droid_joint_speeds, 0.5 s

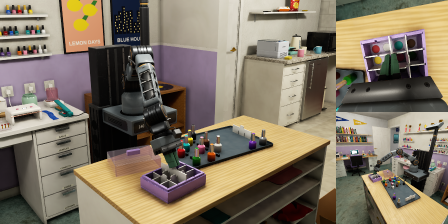R joints 27 53 73 30 31 128, 656 -255 93, 50 3 -86, 4 -100 -1, 2. Torso joints 577. Base. Camera 1461 -971 622, -72 62 -30, 65 76 0

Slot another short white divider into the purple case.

[0.00, 0.05, 0.00, 0.04, -0.04, -0.05, 1.00, 0.000, 0.000, 0.000, 0.000]
